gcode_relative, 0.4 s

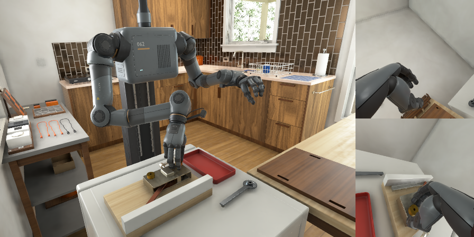R 487 -131 79, 2 0 -100, 60 -80 1, 37, tips 16 21 123, 26 74 125, 6 74 124, -13 40 67. L 509 251 252, 70 -30 -65, -60 25 -76, 36, tips 17 -21 124, 26 -73 125, 6 -73 124, -13 -40 67. Camera 1046 -506 482, -78 53 -33, 57 82 -4

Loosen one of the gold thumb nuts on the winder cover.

T1 G91 G1 X0.4 Y-0.1 Z0.5 A0.2 B-0.1 C0.5 S27.6
T1 M100 (thumb) -0.1 6.2 0.0
T1 M100 (index) -1.5 -6.3 0.0
T1 M100 (middle) 0.0 -5.1 0.7
T2 G91 G1 X0.1 Y-0.1 Z0.0 A0.0 B0.0 C0.0 S35.8
